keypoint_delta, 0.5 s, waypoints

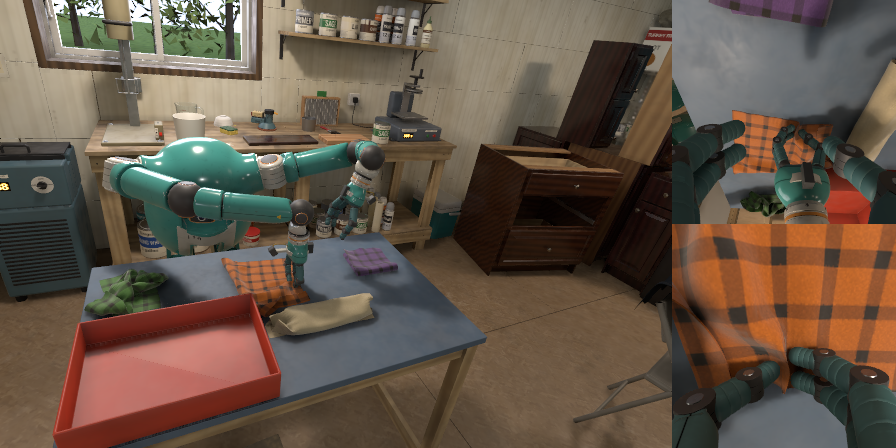R -52 674 903, -2 100 2, -37 -3 93, 8, tips 0 -12 142, 12 12 144, -12 13 144. L 61 525 993, -33 93 -16, 42 0 -91, 67, tips 0 43 146, 12 -41 147, -12 -41 147. Base. Camera 689, 5 46 89, 99 -11 0

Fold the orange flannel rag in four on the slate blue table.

R500500500503500492497499508t500494504i500504503m500504502 L500500500502500496499500504t500500500i500500500m500500500 B500500500
